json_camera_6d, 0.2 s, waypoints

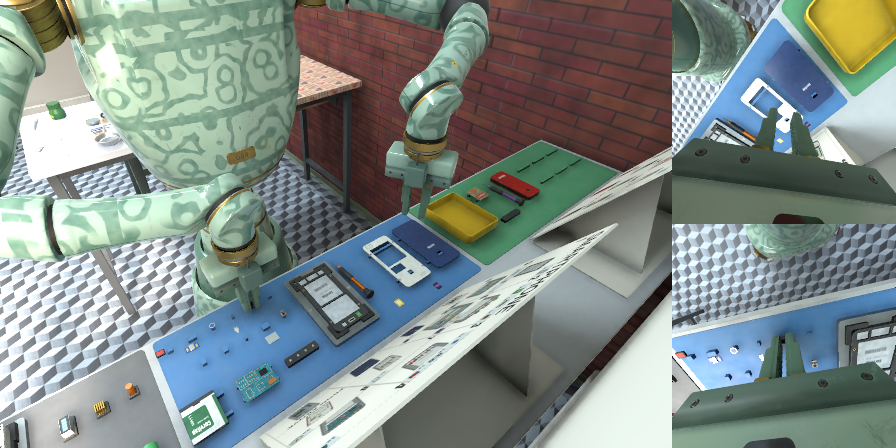R -149 136 654, 1 77 64, 80 -39 45, 7. L 146 -27 696, 2 77 64, 92 25 -32, 20. Base. Camera 542, -1 -76 -64
{"right": {"position": [-0.149, 0.136, 0.654], "rotation": [-0.598, -0.505, 0.623, 0.802, -0.389, 0.454], "gripper": 0.007}, "left": {"position": [0.146, -0.027, 0.696], "rotation": [0.401, -0.591, 0.700, 0.916, 0.245, -0.317], "gripper": 0.020}, "base": [0.000, 0.000, 0.000]}

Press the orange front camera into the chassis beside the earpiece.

{"right": {"position": [-0.146, 0.129, 0.647], "rotation": [-0.598, -0.504, 0.623, 0.801, -0.389, 0.454], "gripper": 0.008}, "left": {"position": [0.146, -0.027, 0.696], "rotation": [0.401, -0.591, 0.700, 0.916, 0.246, -0.317], "gripper": 0.020}, "base": [0.000, 0.000, 0.000]}
